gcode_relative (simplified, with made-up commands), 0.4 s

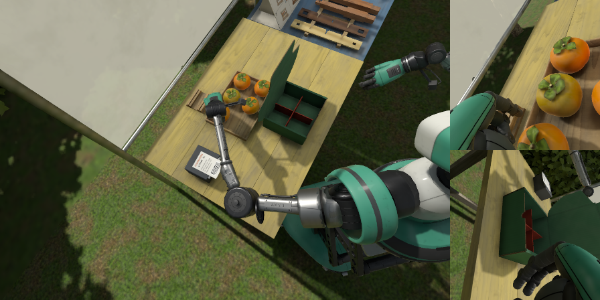R 478 -132 941, 42 17 -89, -24 97 7, 9, tips 15 35 124, 24 59 126, 6 59 126, -10 40 66, -21 39 59. L 579 466 882, 4 -3 -100, -100 0 -4, 65, tips 15 8 124, 15 -101 125, 6 -44 74, -10 -40 67, -22 -39 60. Base. Camera 46 488 1809, 34 1 -94, -25 -96 -10

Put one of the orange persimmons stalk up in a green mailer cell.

T1 G91 G1 X0.0 Y0.0 Z0.0 A0.0 B0.0 C0.0 S8.6
T2 G91 G1 X0.4 Y0.1 Z-20.2 A0.0 B0.0 C0.0 S65.0
